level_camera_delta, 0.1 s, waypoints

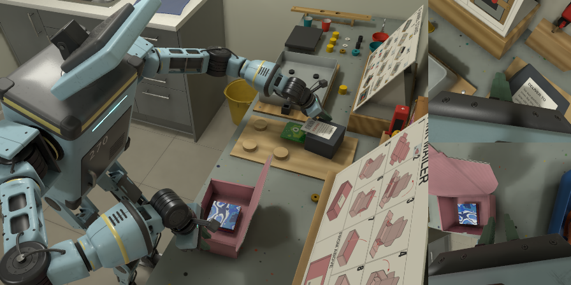R -90 913 555, 32 94 14, -9 17 -98, 20. L 369 1004 1129, 69 72 2, 5 -1 -100, 0. Base. Camera 1085, -5 70 71, 100 7 0

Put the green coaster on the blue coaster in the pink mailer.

R500501500500501499500 L486456496499502500501 B500500499
